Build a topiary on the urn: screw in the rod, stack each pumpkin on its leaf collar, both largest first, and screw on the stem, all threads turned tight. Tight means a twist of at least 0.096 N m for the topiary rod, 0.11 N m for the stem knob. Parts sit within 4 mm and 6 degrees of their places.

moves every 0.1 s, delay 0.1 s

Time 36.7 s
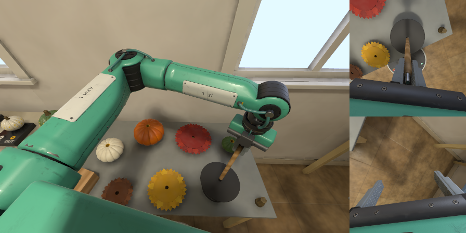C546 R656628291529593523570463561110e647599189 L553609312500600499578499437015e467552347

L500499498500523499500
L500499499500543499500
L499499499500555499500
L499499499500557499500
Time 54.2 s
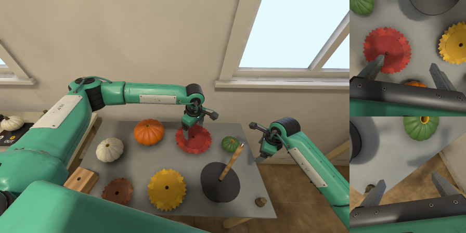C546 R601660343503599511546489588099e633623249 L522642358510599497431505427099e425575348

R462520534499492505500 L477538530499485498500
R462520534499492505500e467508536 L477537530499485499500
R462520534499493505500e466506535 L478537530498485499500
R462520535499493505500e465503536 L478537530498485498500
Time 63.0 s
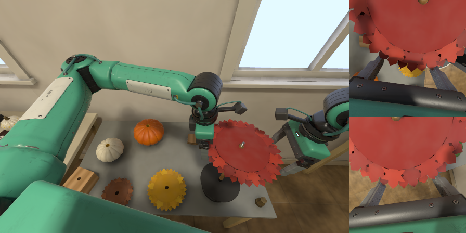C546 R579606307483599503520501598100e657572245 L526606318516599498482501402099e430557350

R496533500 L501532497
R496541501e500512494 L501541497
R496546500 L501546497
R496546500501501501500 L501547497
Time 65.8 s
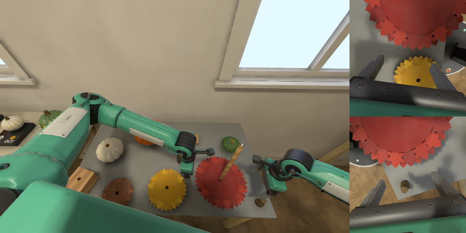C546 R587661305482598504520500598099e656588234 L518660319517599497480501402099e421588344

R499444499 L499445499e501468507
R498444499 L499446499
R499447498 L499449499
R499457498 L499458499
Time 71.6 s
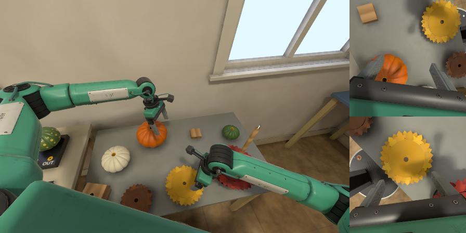C546 R519658312475596511537499593099e620619275 L483638366527596488466497406099e385572332

R455489534501503502500 L470512531500502499500
R457490535501503502500 L470514530500503499500
R460493538501502502500 L470516530500504498500
R464497543502503502500 L469518530500504498500
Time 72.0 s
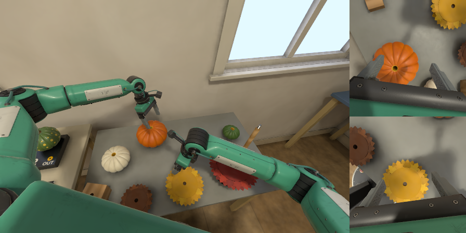C546 R501654327474596512541500591099e602619289 L470644379528595486462498407099e382574330

R471504547502503502500 L468521528500503499500
R477510550501503503500 L468523526501503499500
R486516552501503503500 L468526523501503498500
R493520551502503502500 L469526519501504498500
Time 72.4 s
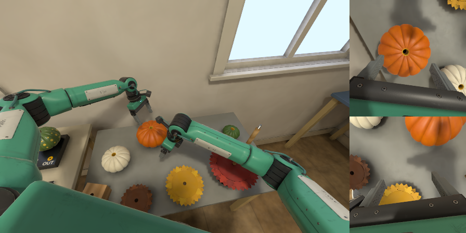C546 R487656347472595514545500590099e586617298 L457653391530594484457498410099e383578329

R498522549502502502500 L471527516500504499500
R500522546501502502500 L474525514500503499500
R501519540501502502500 L478521511501502499500
R501515530502502502500 L482515508501502499500
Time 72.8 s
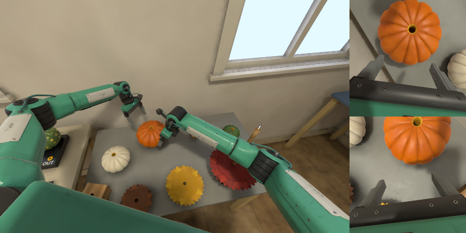C546 R485664367470594516547501588099e576615302 L444664399532593483453500412099e385584329

R502508515 L491507504
R503503505
hold
hold
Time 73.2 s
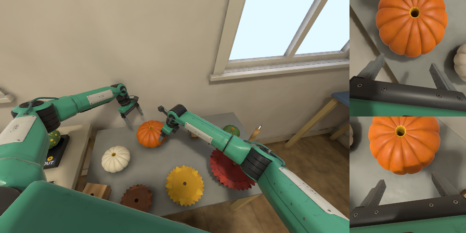C546 R485669375469593517549500587099e572614303 L439669401532593483451501413099e387586329

hold
L500499499
R502499498 L501498499
R503499498
hold
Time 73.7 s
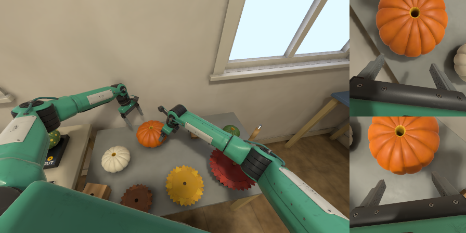C546 R485669375469593518549500587099e572614303 L439669401532593483451501413099e387586330

hold
hold
R501505499 L501505499e507501504
R501513499 L502513499500500501500
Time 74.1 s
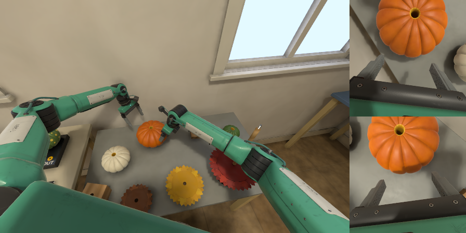C546 R485669375469593518549500587099e572614303 L440669401532593483451501413099e387586330

R501522499 L502522499
R500526499500500500500 L501527499
R499529499 L502530498
R498530500 L503530498
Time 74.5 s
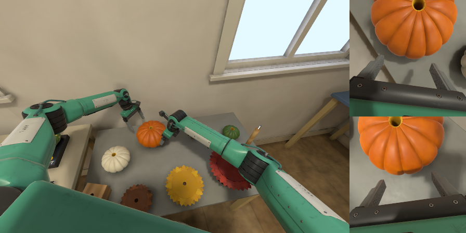C546 R485679375469593517549500587099e570617301 L440679402532593482451500413099e390589331

R497530502 L506530496
R494528503 L507528495
R493522502 L508522494
R492516502 L508516494
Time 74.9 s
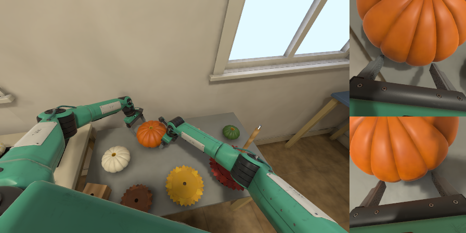C546 R483692377469593517549500587099e563619300 L442692400531593482451500413099e396596331

R492508503 L509507494
R492502504 L509502494
R494498503 L508499495
R495498502 L506499496
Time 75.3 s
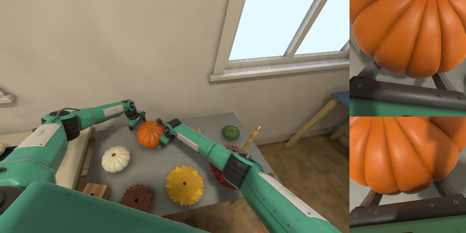C546 R480695378469593517549500587099e556619300 L445696399531593483451500413099e398599331

L506498495
hold
hold
R496494502 L507495495
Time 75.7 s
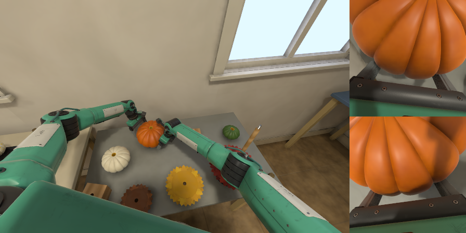C546 R480695379469594516548500588100e555618300 L445696399531594484452500412100e398599331

R496487501 L507488495
R498469498501502501500 L510470492499501499500
R501449492501503501500e525495504 L513452487499502499500
R507442481502505501500e536499500 L521444478500505499500
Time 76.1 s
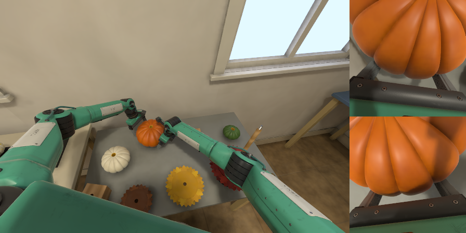C546 R481690376470594516548500588100e558618299 L446690396530594483452499412100e395596329

R511448470502507502500 L526450470500507499500
R514453465501507502500 L530454465499508498500
R515455465500507502500 L531457464499508498500
R515456465500507501500 L530457465499508498500e491482499
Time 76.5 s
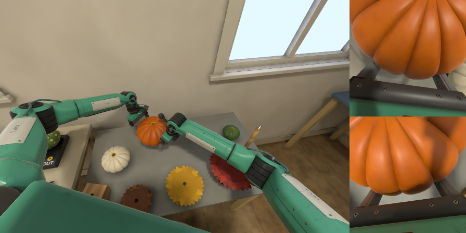C546 R487671364472594519555499583100e576619298 L454671387528594481446499416100e385586328

R514456465500507501500 L530457464499508497500
R515455465501507502500 L531456463500508497500
R515455464501507502500 L531456462500509498500
R516455465500507502500 L532456462499509498500
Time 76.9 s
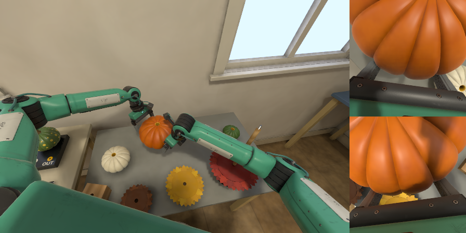C546 R494656349474594522562499578100e590618295 L463656375526594479439499421100e381579327

R516455466500507502500 L532456463499509498500
R517454469500506502500 L532455465499508498500
R519452473501506501500e514492499 L533453468500508497500
R521449479501505501500 L534450473500507497500
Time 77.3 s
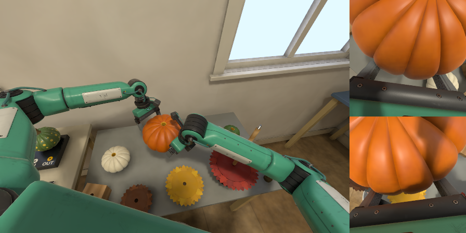C546 R502639334476594524569499572100e599616292 L474640363524594476432499427100e381574328

R523448485500504502500 L535449478499506498500e518483515
R524448492500503502500e521471509 L535448483499505498500e522481517
R525448497e526458512 L536448488500504498500
R526445500501502502500e531447511 L536446490
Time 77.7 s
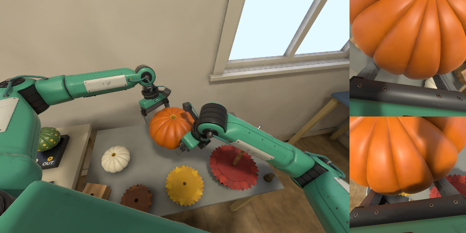C546 R512620328477594525573499569100e606609294 L485621358523594475429498430100e386567333

R526445501e532442507 L536445491500504498500
R526446501e529445502 L536446491
R527447501e524458497 L537447491
R531451499501502502500e528461489 L541451489500504498500
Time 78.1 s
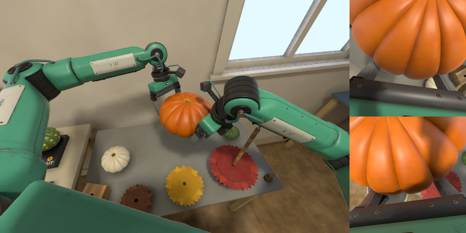C546 R524600327477594525574500568100e619587296 L498601357523594474428498431100e396559339

R536457497e533462481 L546456488
R543464495e536471472 L553464485
R548473493 L557472482
R551483491 L559482480
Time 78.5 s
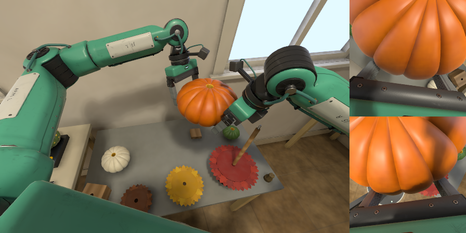C546 R541586325477594525574500567100e633573288 L515587355522594473427498432100e411551345

R552489489 L561488479
R552494489 L561493478
R550495489 L559494479
R549495489 L558495479
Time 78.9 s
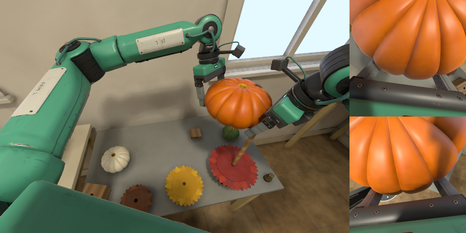C546 R564584321477594525574500567100e647572268 L537584351522594473427498432100e431548349

R547495489 L556494479
R538495491 L547494481
R527495493 L536494483
R511495498 L520494488
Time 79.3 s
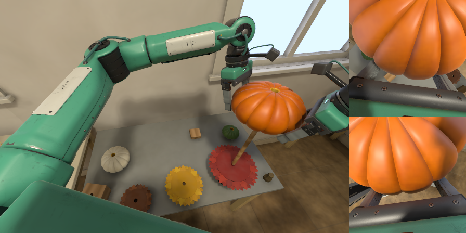C546 R583584317477594526575500566100e656572246 L556584346522594473427498432100e451547349

R499494501 L508494491
hold
hold
L504494491
